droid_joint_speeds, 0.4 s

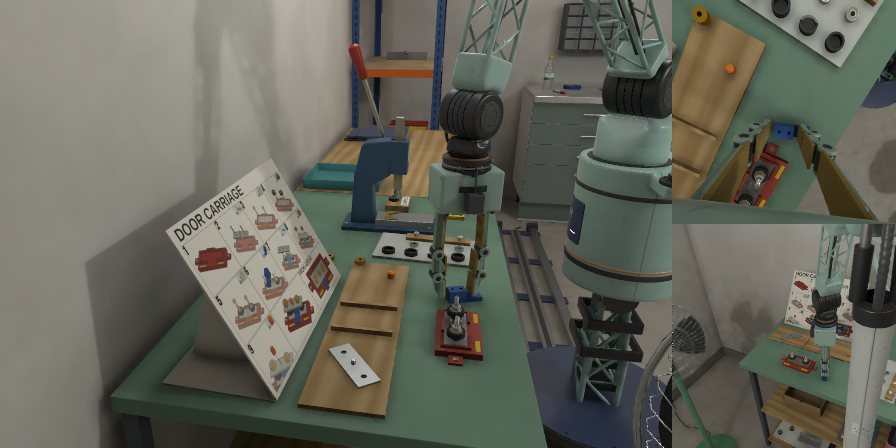R joints -48 43 122 0 15 119, 459 481 839, 0 0 -100, -94 -33 0, 54. Torso joints 146. Base. Camera 505 1465 1338, 19 -91 -36, -98 -20 -1

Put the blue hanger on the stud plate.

[0.00, 0.00, 0.00, 0.00, 0.00, 0.00, 0.86, 0.000, 0.000, 0.000, 0.000]
